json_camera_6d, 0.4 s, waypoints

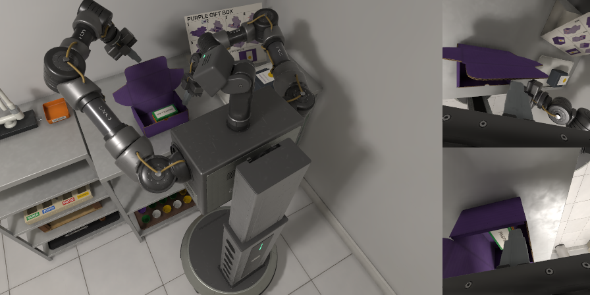R -162 -204 1336, -40 70 60, 51 71 -49, 0. L -333 -354 1181, 41 30 86, 76 -64 -13, 0. Base. Camera 1091, 3 -57 -82
{"right": {"position": [-0.162, -0.204, 1.336], "rotation": [0.762, -0.111, 0.638, 0.510, 0.710, -0.486], "gripper": 0.000}, "left": {"position": [-0.333, -0.354, 1.181], "rotation": [-0.511, -0.706, 0.490, 0.757, -0.639, -0.132], "gripper": 0.000}, "base": [0.000, 0.000, 0.000]}

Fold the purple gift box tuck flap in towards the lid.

{"right": {"position": [-0.164, -0.203, 1.336], "rotation": [0.763, -0.112, 0.637, 0.510, 0.710, -0.486], "gripper": 0.000}, "left": {"position": [-0.318, -0.366, 1.192], "rotation": [-0.511, -0.710, 0.484, 0.756, -0.639, -0.139], "gripper": 0.000}, "base": [0.000, 0.000, 0.000]}
